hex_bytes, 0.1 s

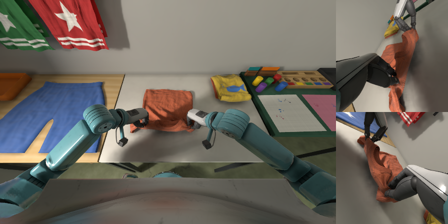R 110 482 237, -4 100 6, -57 -7 82, 0, tips 16 36 125, 21 50 126, 8 51 126. L -114 482 242, 5 100 5, -66 7 -74, 0, tips 16 -38 125, 22 -51 125, 4 -47 125. Base. Head 0 57. Camera 1345, 0 84 54, 100 0 0

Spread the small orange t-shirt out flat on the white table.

7E47B68147F97FD7F7FFF80080080080080080080080080084F7F781E800800800FFF800800800800800800800800800800800800800800
